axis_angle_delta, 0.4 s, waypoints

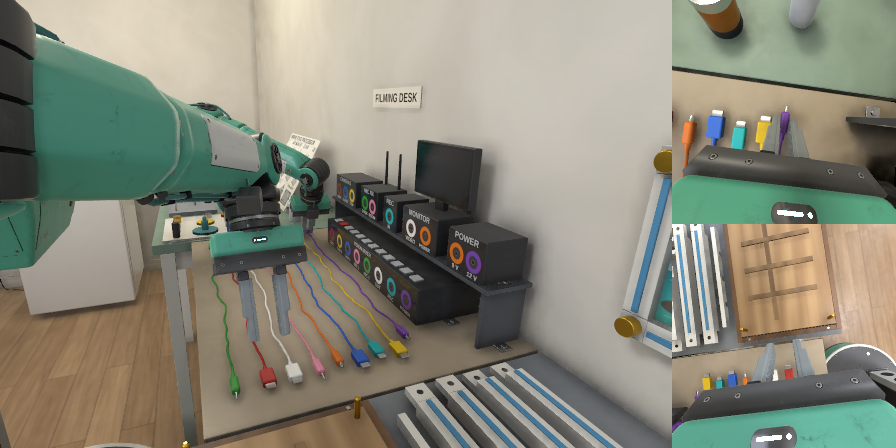R 434 -379 136, 1 -42 -91, -100 -2 -1, 27. L 691 321 25, 2 43 -90, 100 -4 0, 12. Camera 360 -805 400, 34 89 -29, 94 -35 1

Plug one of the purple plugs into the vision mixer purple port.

right position: -0.1 0.0 0.0
left position: -2.2 -0.8 4.1; rotation: 0.00 0.00 -1.00 14.6; gripper: 0.0
